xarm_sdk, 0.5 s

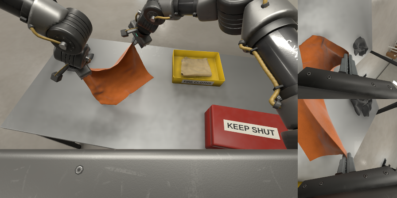R 707 74 208, 44 36 -82, 63 53 57, 2. L 515 299 223, 43 37 -82, 63 53 57, 2. Base. Head 0 61. Camera 116 0 674, 48 0 -88, 0 -100 0
right.set_servo_cartesian([707.0, 74.1, 208.5, 145.4, 0.3, 130.3])
right.set_gripper_position(15)
left.set_servo_cartesian([515.1, 299.1, 223.3, 145.4, 0.0, 130.3])
left.set_gripper_position(14)
base.move(0.0, 0.0, 0.0)
head.move(0.1, 61.0)

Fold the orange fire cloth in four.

right.set_servo_cartesian([695.9, 60.7, 267.5, 150.4, 0.1, 132.1])
right.set_gripper_position(2)
left.set_servo_cartesian([498.1, 281.0, 270.5, 150.5, -0.1, 131.9])
left.set_gripper_position(0)
